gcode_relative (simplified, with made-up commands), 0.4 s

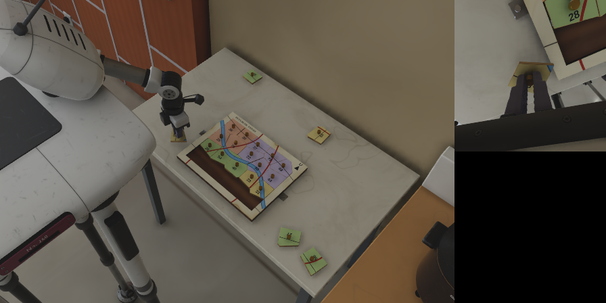R 515 141 66, 1 1 -100, -23 -97 -1, 10. Base. Camera -13 -636 1223, 41 42 -81, 71 -71 -1

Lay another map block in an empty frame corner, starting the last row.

G91 G1 X6.1 Y-107.6 Z-0.5 A0.0 B0.2 C15.0 S0.0
